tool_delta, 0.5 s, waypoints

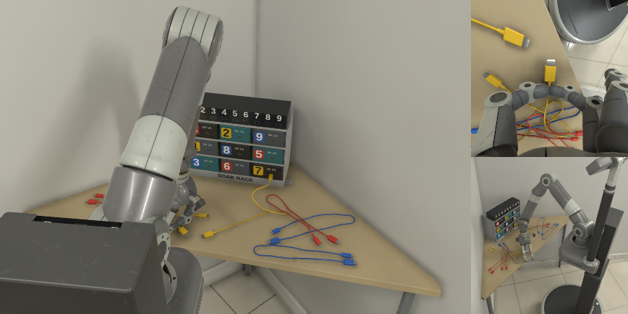R -179 935 942, -10 99 -8, -69 -12 -71, 0, tips 0 -12 158, 30 106 171, 0 7 160, -30 100 174. Base. Camera 955, 0 59 81, 100 1 0

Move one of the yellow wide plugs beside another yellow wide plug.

R503507516498501505500t500502499i500494503m500496498r500499501 B500500500
